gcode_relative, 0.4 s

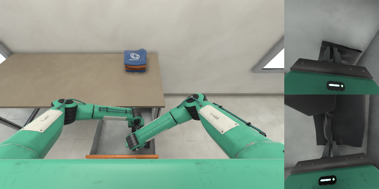R 342 43 669, 15 -1 -99, 0 -100 1, 9. L 458 41 671, -4 1 -100, 1 -100 -1, 12. Base. Head 0 52. Camera 131 0 1519, 61 0 -79, 0 -100 0

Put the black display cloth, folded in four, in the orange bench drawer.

T1 G91 G1 X0.5 Y4.7 Z-1.5 A0.0 B0.0 C0.0 S17.8
T2 G91 G1 X0.7 Y4.9 Z-1.8 A-0.1 B0.1 C0.0 S18.1
